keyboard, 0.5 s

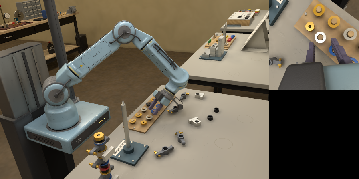R 44 611 1017, -63 74 -23, -35 0 94, 42. Base. Camera 666, -4 43 90, 100 9 0

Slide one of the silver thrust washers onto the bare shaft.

> a17 f20 s5
